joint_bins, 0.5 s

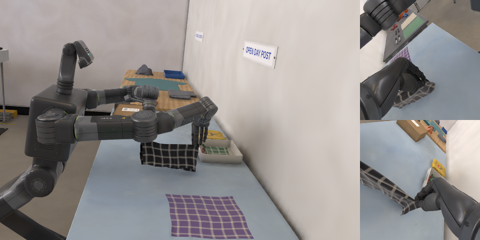R joints 103 4 -81 40 116 -78 -55, 619 34 159, 0 0 -100, 0 100 0, 0, tips 14 40 125, 21 50 126, 4 50 126, -13 47 122, -28 49 109. L joints 99 40 -76 116 106 -67 -14, 385 34 159, 0 0 -100, 0 100 0, 0, tips 15 -38 125, 23 -50 126, 4 -49 125, -12 -47 121, -28 -49 109. Torso joints 201. Base. Camera 358 -1380 674, 12 95 -28, 99 -10 10

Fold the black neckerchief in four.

124 156 133 154 126 124 128 0 128 128 128 128 128 128 128 128 128 128 128 128 128 128 128 133 99 122 118 116 135 147 0 128 128 128 128 128 128 128 128 128 128 128 128 128 128 128 128 128 128 128
